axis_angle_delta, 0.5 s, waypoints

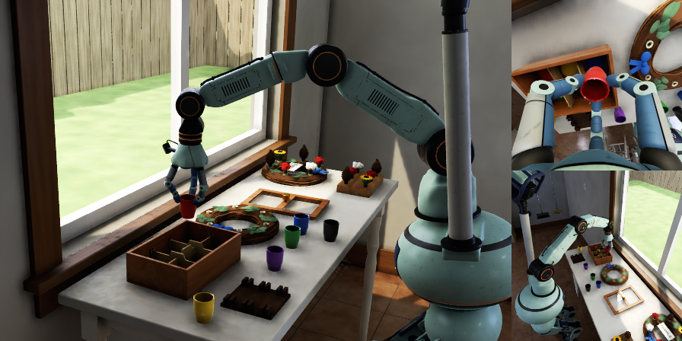R 576 231 161, 1 0 -100, -75 -66 -1, 38, tips 0 -28 146, 22 12 146, -24 13 146. Base. Camera -135 1573 716, 35 -89 -30, -93 -38 4

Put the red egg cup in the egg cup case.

position: 0.0 0.0 0.0; gripper: 2.3; thumb: 0.0 0.9 -0.3; index: -0.9 -0.6 -0.4; middle: 0.9 -0.6 -0.3
base: -0.3 8.3 -0.8
